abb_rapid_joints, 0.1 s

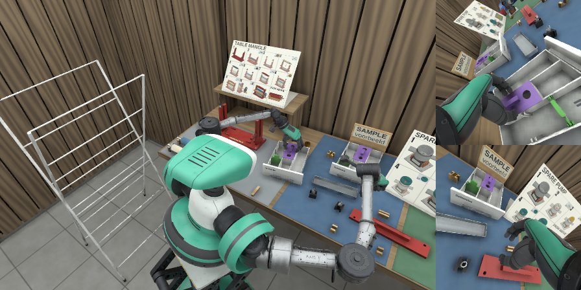R joints 109 55 -81 89 -108 74 -145, 644 -272 128, 0 -1 -100, 100 0 0, 40, tips 15 19 125, 24 74 125, 6 74 125, -10 40 66, -22 39 59. L joints 106 39 -88 67 111 -62 -37, 665 151 70, 4 0 -100, -49 87 -2, 41, tips 15 -19 124, 24 -74 125, 7 -75 125, -10 -40 65, -21 -39 59. Torso joints 170. Base. Camera -230 -565 1022, 40 66 -63, 82 -57 -7
T_ROB_R: MoveAbsJ [108.9,55.1,-81.1,89.2,-107.7,73.6,-144.8], vmax, fine, tool0;
T_ROB_R: g_MoveTo 40.0;
T_ROB_R: Set_thumb [15.1,19.2,124.6];
T_ROB_R: Set_index [23.7,74.2,125.2];
T_ROB_R: Set_middle [5.8,74.3,124.9];
T_ROB_R: Set_ring [-10.0,40.1,66.0];
T_ROB_R: Set_little [-21.5,38.8,59.5];
T_ROB_L: MoveAbsJ [106.3,38.6,-87.7,67.5,110.7,-62.5,-36.6], vmax, fine, tool0;
T_ROB_L: g_MoveTo 40.6;
T_ROB_L: Set_thumb [15.3,-18.8,124.2];
T_ROB_L: Set_index [23.6,-74.2,125.5];
T_ROB_L: Set_middle [6.7,-74.7,125.1];
T_ROB_L: Set_ring [-9.9,-39.9,64.5];
T_ROB_L: Set_little [-21.2,-39.1,59.0];
Set_torso [170.4];
Set_base [0.0,0.0,0.0];

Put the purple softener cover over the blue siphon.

T_ROB_R: g_MoveTo 39.8;
T_ROB_R: Set_thumb [15.1,19.3,124.6];
T_ROB_R: Set_index [23.6,73.5,125.2];
T_ROB_R: Set_middle [5.6,73.6,125.0];
T_ROB_R: Set_ring [-10.1,40.8,65.4];
T_ROB_R: Set_little [-21.3,38.8,59.6];
T_ROB_L: MoveAbsJ [108.1,38.2,-86.6,66.6,110.8,-65.1,-35.9], vmax, fine, tool0;
T_ROB_L: g_MoveTo 40.4;
T_ROB_L: Set_thumb [15.1,-18.7,124.2];
T_ROB_L: Set_index [23.6,-74.2,125.1];
T_ROB_L: Set_middle [6.7,-75.0,125.0];
T_ROB_L: Set_ring [-9.9,-40.0,65.9];
T_ROB_L: Set_little [-20.9,-39.1,59.0];
